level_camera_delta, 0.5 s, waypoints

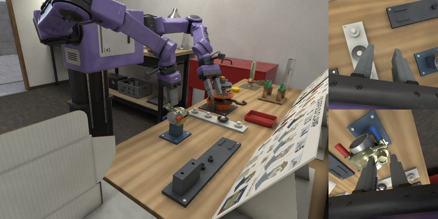R 42 311 827, 17 98 11, -55 0 83, 27. L 233 299 910, 26 81 -53, -89 0 -45, 36. Base. Camera 460, 1 39 92, 100 -4 0

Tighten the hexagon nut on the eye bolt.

R496504498492500513500 L501500500 B500500500
